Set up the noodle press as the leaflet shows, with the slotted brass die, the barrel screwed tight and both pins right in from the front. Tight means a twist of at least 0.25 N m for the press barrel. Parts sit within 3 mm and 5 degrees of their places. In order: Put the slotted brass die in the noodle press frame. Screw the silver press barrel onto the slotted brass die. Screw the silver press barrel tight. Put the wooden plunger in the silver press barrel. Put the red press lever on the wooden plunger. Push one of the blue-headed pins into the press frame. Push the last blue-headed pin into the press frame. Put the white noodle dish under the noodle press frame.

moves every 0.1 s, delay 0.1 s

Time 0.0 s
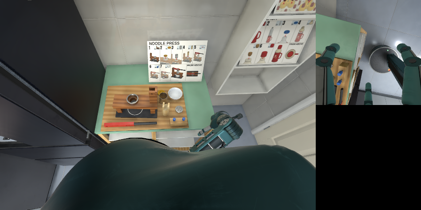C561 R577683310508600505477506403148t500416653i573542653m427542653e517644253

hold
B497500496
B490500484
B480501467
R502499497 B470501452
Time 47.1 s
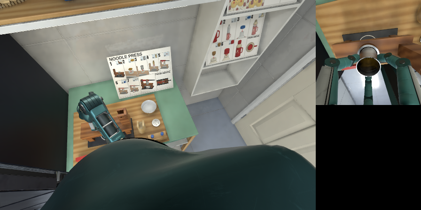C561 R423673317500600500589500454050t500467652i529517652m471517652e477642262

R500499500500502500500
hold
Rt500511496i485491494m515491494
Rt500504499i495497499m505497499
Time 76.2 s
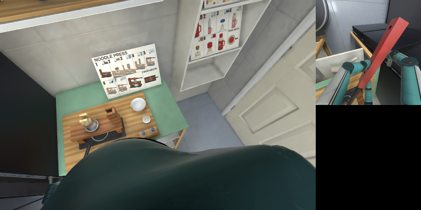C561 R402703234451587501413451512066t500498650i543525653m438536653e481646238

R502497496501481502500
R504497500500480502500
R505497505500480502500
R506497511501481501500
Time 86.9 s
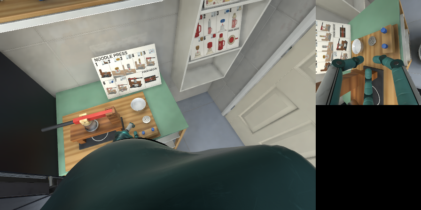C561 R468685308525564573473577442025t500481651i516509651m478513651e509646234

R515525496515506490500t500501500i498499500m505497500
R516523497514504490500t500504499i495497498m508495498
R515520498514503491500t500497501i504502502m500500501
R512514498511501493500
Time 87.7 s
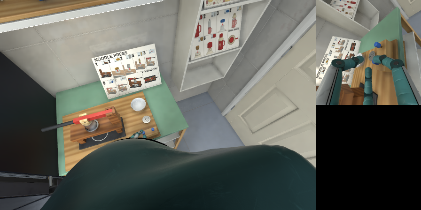C561 R477696307539534586486594469028t500477652i519511653m481511652e498647238

R500500499
hold
R500500500
R500501501
R502505504
R503509507
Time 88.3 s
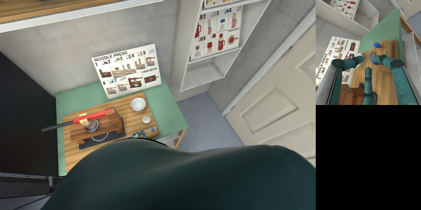C561 R477696307539534586486594469028t500477652i519511653m481511652e498647238

R504511509
R504511508
R503509507
R502507505
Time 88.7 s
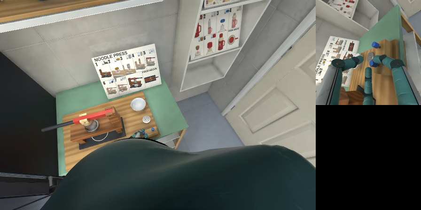C561 R479700310539534586486594469028t500477652i519511653m481511652e494647239

R501504503
hold
hold
hold
Rt500510501i493496500m507496500
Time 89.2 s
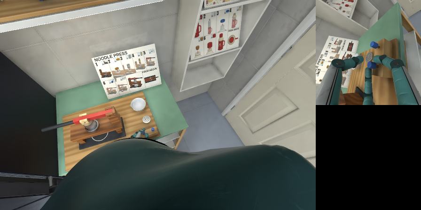C561 R479702311539534586486594469028t500477652i519511653m481511652e493647240

hold
Rt500510500
Rt500505499i495497499m505497499
Ri492495497m508495498
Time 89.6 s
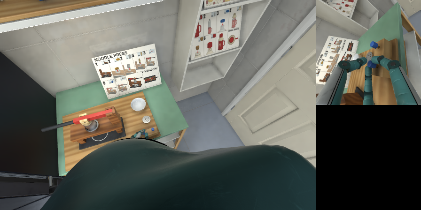C561 R479702311539534586486594469015t500489653i515509654m485509654e493647240

Ri489494495m511494496
Ri487493493m512493495
Ri486492492m514492493
hold
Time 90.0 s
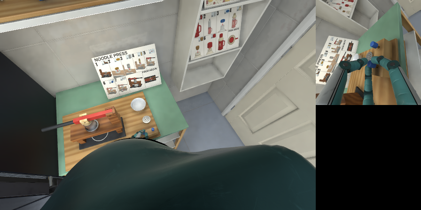C561 R479702311539534586486594469013t500489652i514508654m486508654e493647240

hold
R500491500
R500481500
R501474499
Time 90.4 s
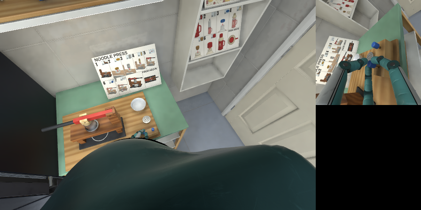C561 R480698311539534585486594469012t500489652i514508653m486508654e497647238

R500471499499500500500
R496468501495500503500
R491466503489500506500
R485461505486499508500
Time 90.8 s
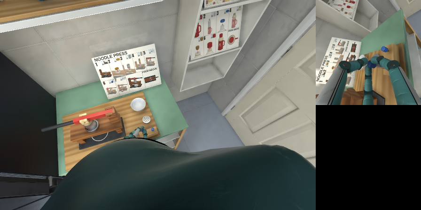C561 R478685312538543582482590460012t500489652i514508653m486508654e507647234

R480455506485497509500
R475454507484496509500
R470456508484496509500
R466458510484495509500
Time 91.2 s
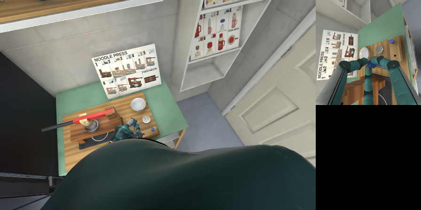C561 R467668314527566570473575439012t500489652i514508653m486508654e506647234

R464460512485494509500
R462463513485494509500
R460466515485493509500
R459470517485492508500
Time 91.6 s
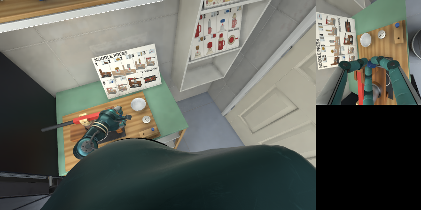C561 R451652319511583554471555422012t500489652i514508653m486508654e488647244

R459475519485492508500
R460482522485492508500
R461488526485491507500
R462495528485490506500
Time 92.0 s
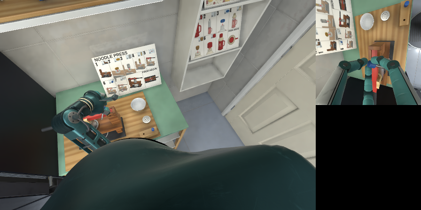C561 R433645328496594535477533409012t500489652i514508653m486508654e470640260

R464500529485489505500
R467506529485489505500
R469510527485488504500
R472513523485487503500
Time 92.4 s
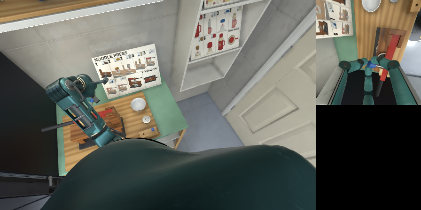C561 R418647339487598511491510401012t500489652i514508653m486508654e461630276

R475515519486487502500
R479518514487487501500
R480519508487487500500
R483520502487486500500
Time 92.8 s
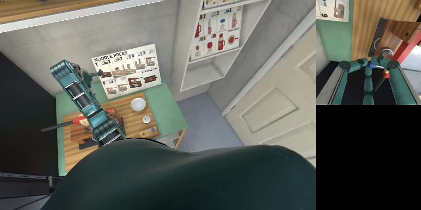C561 R408653344487598488511489401012t500489652i514508653m486508654e457621287

R484520497488486500500
R487521494488486499500
R489519491489487499500
R492514492491490499500
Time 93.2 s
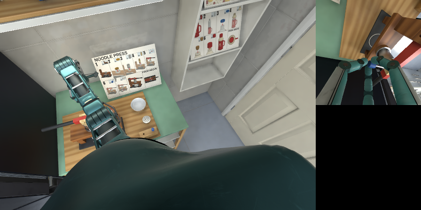C561 R403661341493595468530472409012t500489652i514508653m486508654e453612293

R495509493494494499500
R497504496498497500500
hold
hold
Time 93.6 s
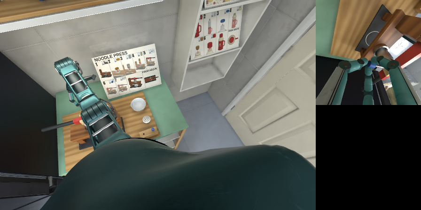C561 R401664339495593463535467412012t500489652i514508653m486508654e451610294

hold
hold
R501500499
R502499494
R503499490
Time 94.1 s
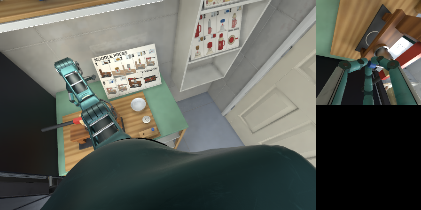C561 R402664339495593463535467412012t500489652i514508653m486508654e452611293

R504500487
R505500485
R505500485
R504500485
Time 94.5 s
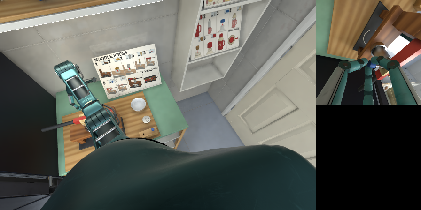C561 R403663334495593464535468412012t500489652i514508653m486508654e454617289

R504500485
R505500486
R503500491
R501500497
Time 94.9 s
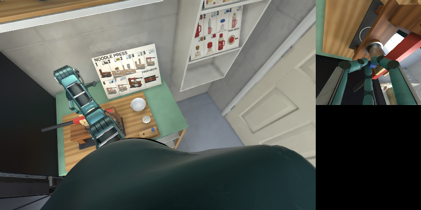C561 R405664328495593464535467412012t500489652i514508653m486508654e456622285

R500500500499500500500
hold
Rt500510496i506504500m496502500
Ri507504499m493504500
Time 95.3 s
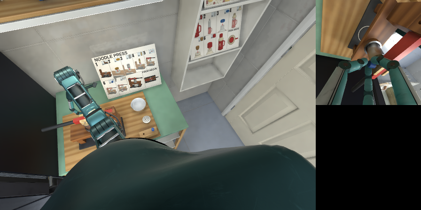C561 R405664327495593463535467412012t500490652i514508653m485508654e456622285

Rm493504500
Rt500503498i505503500
Ri501501501m500500501
Ri499499501m502499500
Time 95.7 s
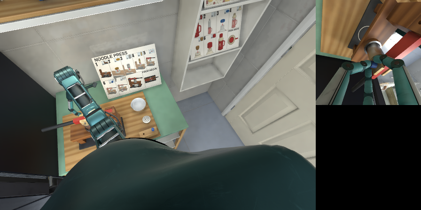C561 R405663327495593463535467412017t500499648i521512653m479512654e456621285

Rm503498500
Rt500499500i498499500
Rt500498502
Rt500499501
Rt500501500
Rm499501499
Rt500501499i501500500
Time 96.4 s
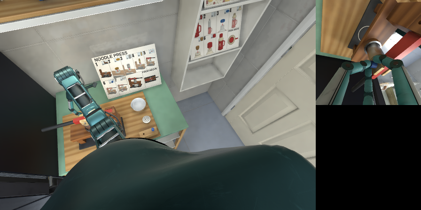C561 R405663327495593463535467412014t500499649i519511653m481511654e456621285

R500499501
R501491504
R501483507501500500500
R500480511i500500499
R499484513m499500499
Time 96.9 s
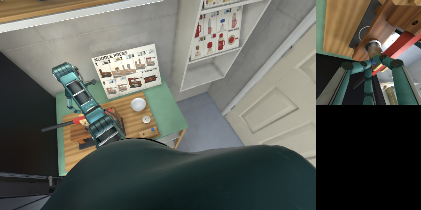C561 R405658330495593464535468412014t500499648i520511653m481511653e455619288

R499491510
R499497504
hold
hold
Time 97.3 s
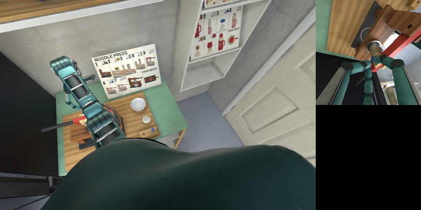C561 R405656333495593463535467412015t500499648i520511652m480511652e454616290

hold
hold
R505499498503502501500t500479504i499499500m501499500
R511497496507504502500m501500500
